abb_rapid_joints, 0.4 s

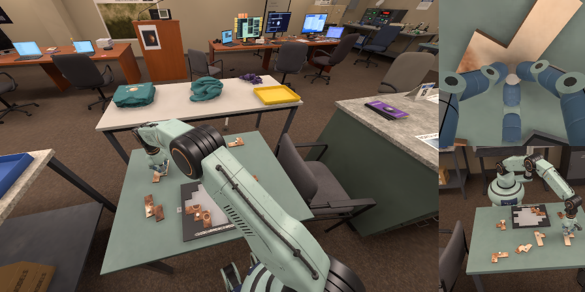R joints -26 52 58 -4 62 131, 569 291 33, 0 1 -100, -23 -97 -1, 11, tips 0 -13 147, 12 7 147, -12 7 147. Torso joints 253. Base. Camera 49 180 663, 65 -26 -71, -37 -93 0
MoveAbsJ [-26.2,51.7,58.0,-4.2,62.0,131.1], vmax, fine, tool0;
g_MoveTo 10.6;
Set_thumb [0.0,-12.9,147.1];
Set_index [11.6,6.7,147.3];
Set_middle [-11.9,6.8,147.2];
Set_torso [252.8];
Set_base [0.0,0.0,0.0];

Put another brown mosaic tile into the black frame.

MoveAbsJ [-26.3,50.9,57.9,-4.2,62.9,131.1], vmax, fine, tool0;
g_MoveTo 6.3;
Set_thumb [0.0,6.5,135.8];
Set_index [-12.8,-6.6,129.9];
Set_middle [12.0,-6.8,129.9];
Set_base [0.0,0.1,0.0];
